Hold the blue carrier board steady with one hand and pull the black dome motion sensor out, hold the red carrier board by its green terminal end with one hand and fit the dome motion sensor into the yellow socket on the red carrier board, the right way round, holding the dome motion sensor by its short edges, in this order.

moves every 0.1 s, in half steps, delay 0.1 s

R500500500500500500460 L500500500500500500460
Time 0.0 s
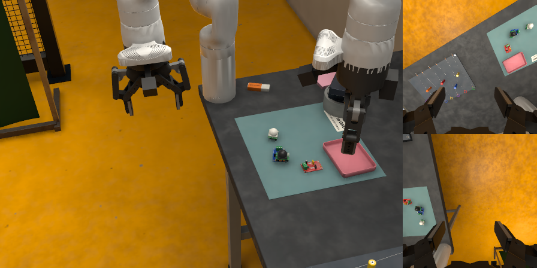C541 R469659457502600498401502489085e480550531 L555649419498600500529500596085e626552453

R504502501500496500460 L500502503501502501500
R509504505500488500460 L498506509502506504500
R516506509500480500460 L495510514502510507500
R523508513501472501460 L493512520503514508500
R532512515501462501500 L492516525503518511500
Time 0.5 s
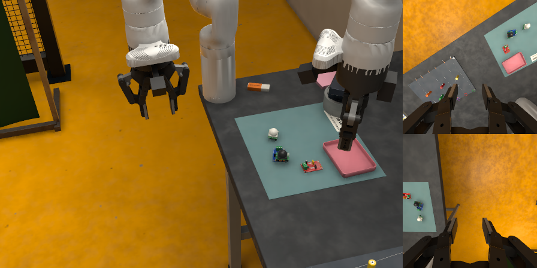C541 R473661459502600499403501475042e480549532 L554651422494600502536500593045e628552453

R538516518501454501500 L491520532505522512500
R539518519501452501500 L489524533506524514500
R541518520503452500500 L488524535508524515500
R541518520501452501500 L489524533509522514500
R541520520501452501500 L491526535509524514500
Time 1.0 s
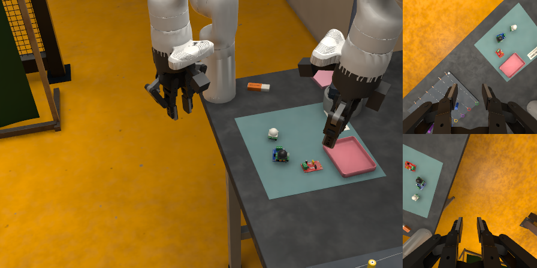C541 R483666464501600501424501435027e482549533 L551657432483598511556501583045e632551453

R541522520501452501500 L491530535511524512500
R540524522500452500500 L491528535512524513500
R541522520500452500500 L489530536513524512500
R539522519501452501500 L489532536512524511500
R539526519501452501500 L491532535512524511500
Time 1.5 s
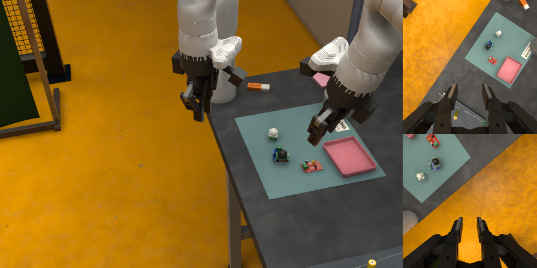C541 R495672470499600502462501407027e483549533 L548665442476594526574500568045e632553445

R541528520500452503500 L491532532512522511500
R541526520499452501500 L491534535513524509500
R541528520500452500500 L489534536513524509500
R539530519500452500500 L489534536515524508500
R541530520499452501500 L491536535515524508500
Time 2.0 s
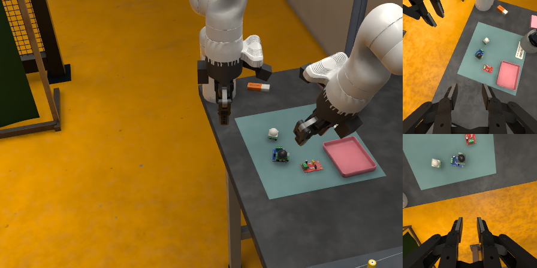C541 R506680476497600501508501400027e483549530 L545675451476587542587500549045e627561432

R541530520499452501500 L492538533515522508500
R541530520499452501500e491510471 L491538535516522506500
R541532520499452501500e494510465 L489538536516524506500
R539534519499452501500 L492540536514524505500
R539534519499452501500 L492542536516524503500
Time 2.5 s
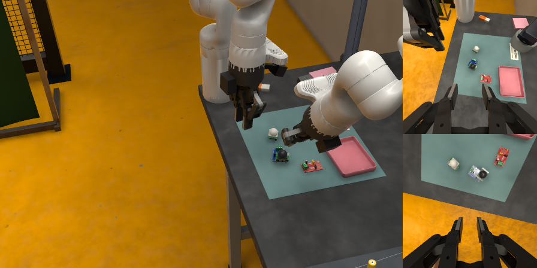C541 R517689482495600498552501415027e482552521 L542686461483579559596500528045e618575416

R541534520499452501500 L491542535516524503500
R541536520497452500500 L492544536514524502500
R539538519497452500500 L491542537514524502500
R539536519497452500500 L492544533516524501500
R539536519499454499500 L493544532516522501500
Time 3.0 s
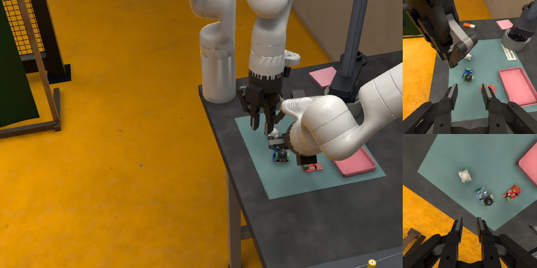C541 R528699487496600494585500448027e487556508 L540697470496569572600500505045e605594406

R535534518500458500500 L493540529514520499500
R531530514499464501500 L493536526511518499500
R526524513497470500500 L494530522508514500500
R520520510497476500500 L496526520508512500500
R516516509499480499500 L497520513506510500500
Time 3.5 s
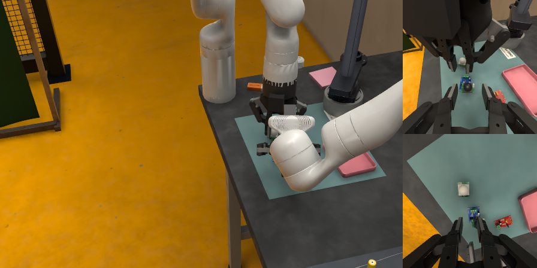C541 R536707491498600492598500478027e496561498 L538707477509560579599500489045e593611403

R512512505499486499500 L499514510504508498500
R507506504500492500500 L498508506
R503502503 L499504501
hold
hold
R499512499 L500506506
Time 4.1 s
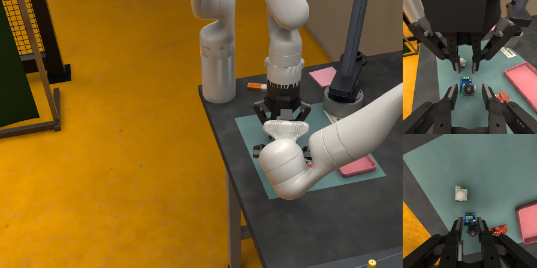C541 R538709492498600492599500485027e499562496 L538709478512559580599500485045e590615404

R499522499500498500500 L499514510
R497526500 L501520511
R499524499 L500522508
R500520500 L500518506
R500514500 L502514504
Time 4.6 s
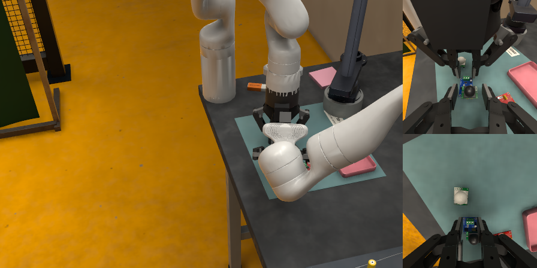C541 R537715492499600492599500486027e504566490 L538713481512559580599500486045e589618404

hold
L500504500
hold
hold
R500500497500500500473 L500500500500500500460
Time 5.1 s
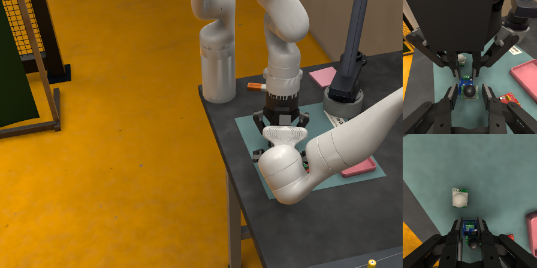C541 R537716492499600492599500486027e505566490 L538715481512559580599500486045e588619404

L500500500500500500460
R500500500 L500500500500500500460
L500500500500500500460
L500500500500500500469
hold
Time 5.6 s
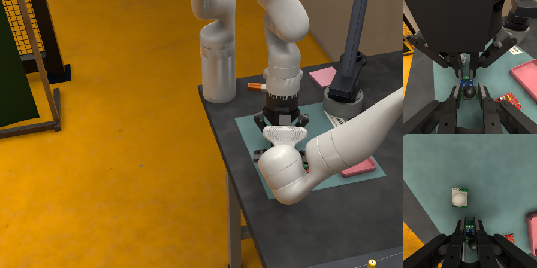C541 R537716492499600492599500486014e504566489 L538715481512559580599500486031e588619404

hold
hold
R499506499501500499500
R498512496504500498500
R497514495507500498500
R498516493508500500500
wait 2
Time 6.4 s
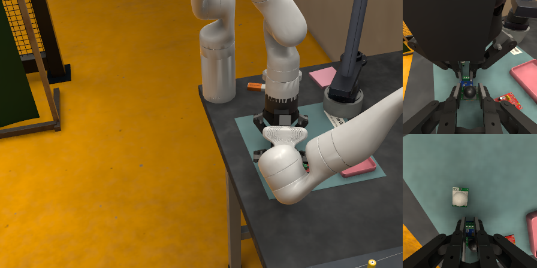C541 R537717491500600497599500487014e500568487 L538715481512559580599500486031e588619404

hold
R495512493 L500496500
hold
L499494501
L499494501
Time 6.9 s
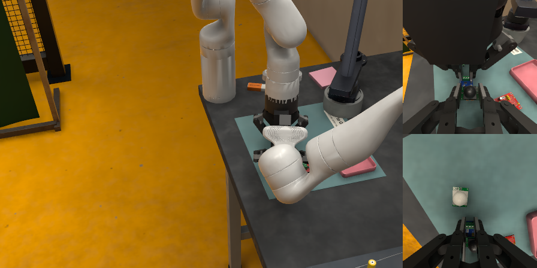C541 R537717491500600496599500487014e500568487 L538715481512559580599500486031e588618404

L499494501
L499494501
R495512493 L499496501
L500496500
L500496500
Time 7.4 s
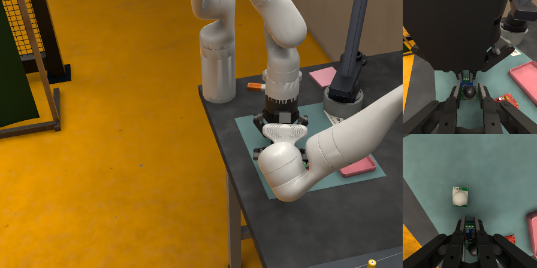C541 R537717491500600497599500487014e500568487 L538713481512559580599500485031e589617404

L500496500
hold
hold
hold
R498506496 L501494499
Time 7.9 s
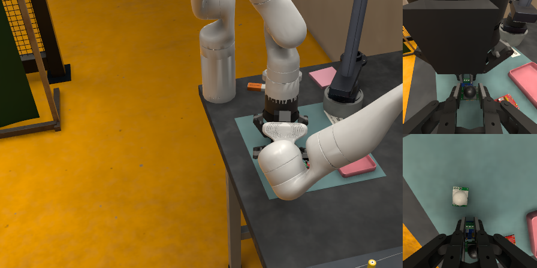C541 R537717491500600497599500487014e500568487 L537712481512559580599500486031e589617404

R499500499 L501490499
R500500500 L500490500
R500500500
hold
hold
R500500500500500500513 L500498500e497496503
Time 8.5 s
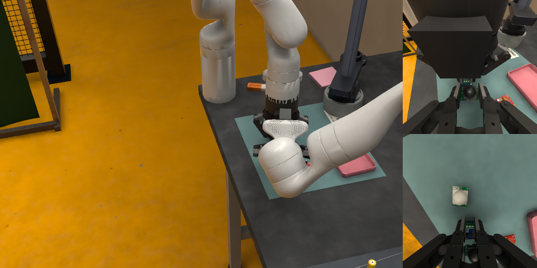C541 R537717491500600496599500486014e500568487 L538711481512559580599500485031e589616404

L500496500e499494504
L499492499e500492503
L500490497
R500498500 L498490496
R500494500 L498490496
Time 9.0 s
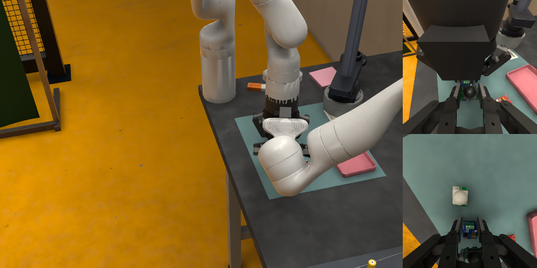C541 R537717491499600497599500486027e500568487 L538709481512559580599500485031e590614405

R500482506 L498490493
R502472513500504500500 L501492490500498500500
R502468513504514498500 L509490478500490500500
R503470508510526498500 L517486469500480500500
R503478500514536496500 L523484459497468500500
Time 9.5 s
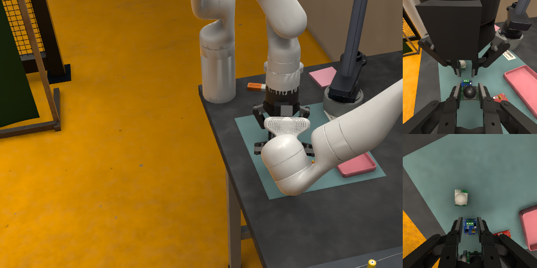C541 R537710493500600498598500479027e494564493 L539706477508559580600500491031e596610402

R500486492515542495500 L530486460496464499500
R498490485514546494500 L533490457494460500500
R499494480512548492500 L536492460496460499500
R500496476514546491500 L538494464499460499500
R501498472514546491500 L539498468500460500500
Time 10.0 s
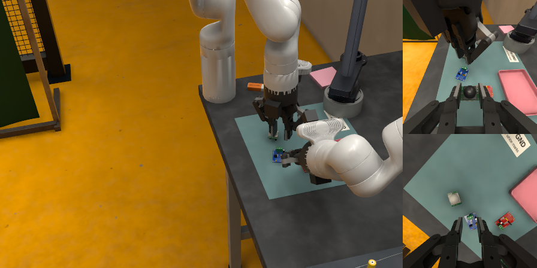C541 R537707490507599509581500441027e482567493 L547703466480562576597499526031e621598395

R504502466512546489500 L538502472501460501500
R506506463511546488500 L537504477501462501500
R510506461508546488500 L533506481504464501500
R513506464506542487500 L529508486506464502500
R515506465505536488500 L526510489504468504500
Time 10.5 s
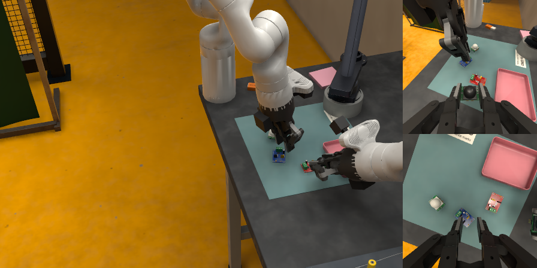C541 R540707480523597513548500412027e472572490 L557704460454560565581498559031e648600389

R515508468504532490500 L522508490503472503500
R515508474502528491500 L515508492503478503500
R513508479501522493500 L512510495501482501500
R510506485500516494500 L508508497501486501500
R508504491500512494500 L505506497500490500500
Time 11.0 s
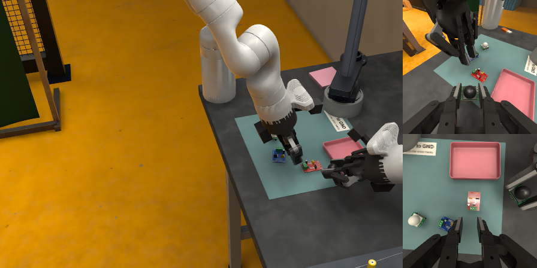C541 R543710473533594508523500403027e470575487 L562707458439557555566498575031e664611385

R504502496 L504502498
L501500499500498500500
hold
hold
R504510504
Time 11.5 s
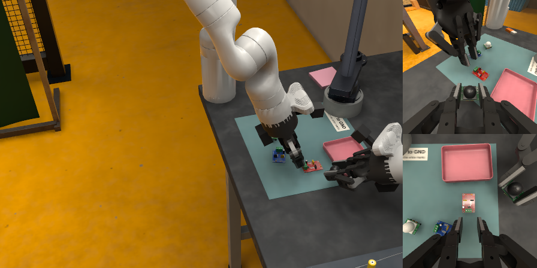C541 R544710472535593507519500402027e470575487 L562707457437557552563498578031e666612384

R510518506
R512522508
R509522502
R506520502
R504514501
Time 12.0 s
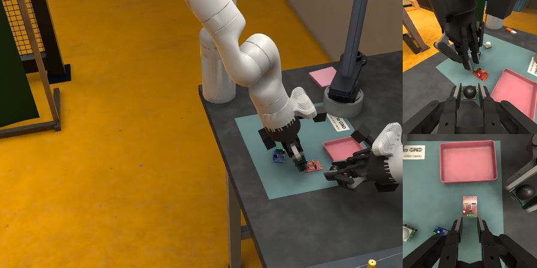C541 R547715473535593507520500402027e474578482 L562707457437557552563498578031e666612384

hold
hold
hold
R500500500500500500473
hold
